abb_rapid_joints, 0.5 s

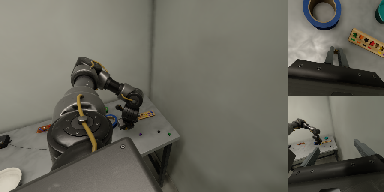R joints 70 51 -43 142 -44 -4 -78, 421 -74 446, 28 94 -20, 96 -27 8, 110. L joints 76 82 -112 120 -77 -37 45, 272 591 37, -2 40 -92, 100 5 0, 15. Torso joints 815. Camera 95 75 676, 41 69 -60, 86 -51 0
T_ROB_R: MoveAbsJ [70.0,51.1,-42.8,141.7,-43.6,-4.5,-78.1], vmax, fine, tool0;
T_ROB_R: g_MoveTo 110.0;
T_ROB_L: MoveAbsJ [76.2,82.1,-111.6,120.2,-76.7,-36.8,44.7], vmax, fine, tool0;
T_ROB_L: g_MoveTo 15.5;
Set_torso [815.4];

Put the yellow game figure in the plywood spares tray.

T_ROB_L: MoveAbsJ [76.2,85.4,-110.3,121.9,-72.4,-39.7,28.5], vmax, fine, tool0;
T_ROB_L: g_MoveTo 13.5;
